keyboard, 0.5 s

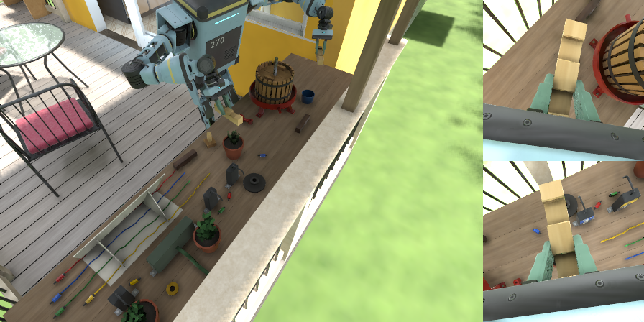R -66 803 930, 36 86 -35, -70 1 -71, 30. L 471 873 1536, -5 86 -50, -100 0 9, 30. Base. Camera 1168, 0 78 63, 100 0 0

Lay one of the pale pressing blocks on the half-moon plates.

R> x30 L> x30 B -30 68 -8.7
